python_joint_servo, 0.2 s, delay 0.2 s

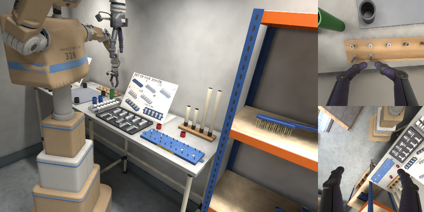R joints 149 12 -121 86 -83 58 61, 364 -187 533, 0 0 -100, 0 100 0, 126, tips 0 -74 146, 0 74 147. L joints 50 89 -115 61 -28 25 43, 100 720 74, 0 0 -100, -82 57 0, 17, tips 0 17 146, 0 -17 147. Torso joints 689. Base. Camera 591 -1031 670, -3 92 -39, 99 8 10
right.servo_j([2.602, 0.206, -2.120, 1.499, -1.457, 1.008, 1.057])
right.gripper.move(0.126)
right.move_thumb(0.000, -0.074, 0.146)
right.move_index(0.000, 0.074, 0.147)
left.servo_j([0.874, 1.548, -2.016, 1.066, -0.481, 0.441, 0.752])
left.gripper.move(0.017)
left.move_thumb(0.000, 0.017, 0.146)
left.move_index(0.000, -0.017, 0.147)
torso.move(0.689)
base.move(0.000, 0.000, 0.000)

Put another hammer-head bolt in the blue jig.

left.servo_j([0.824, 1.502, -2.038, 1.023, -0.405, 0.464, 0.804])
left.move_index(0.000, -0.016, 0.147)
